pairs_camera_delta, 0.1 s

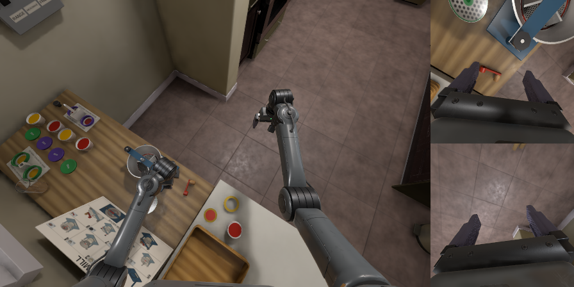R 239 -87 831, 0 36 93, -100 -4 2, 94. L -215 160 838, -14 32 94, 7 -94 33, 90. Base. Camera 1013, 0 -36 -93

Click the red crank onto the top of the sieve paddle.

R: position x=+0 y=+0 z=+0 | L: position x=+12 y=+8 z=+3 rotation rx=+4.5 ry=-8.8 rz=-21.3 grip=+4 | base forward=+0 left=+0 turn_left=+0.0
